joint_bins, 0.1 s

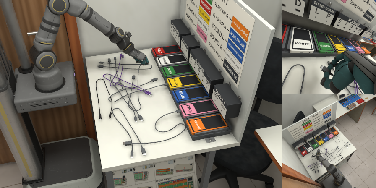R joints -20 19 -13 117 120 -17 -66, 535 25 866, 21 23 -95, 71 -71 -2, 2, tips 16 28 90, 16 47 91, 5 38 52. Torso joints 485. Base. Camera 255 -1231 1760, 16 74 -65, 98 -22 -1

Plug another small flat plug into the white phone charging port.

123 134 130 118 137 110 138 0 128 129 127 128 127 127 128 128 128 128 128 128 128
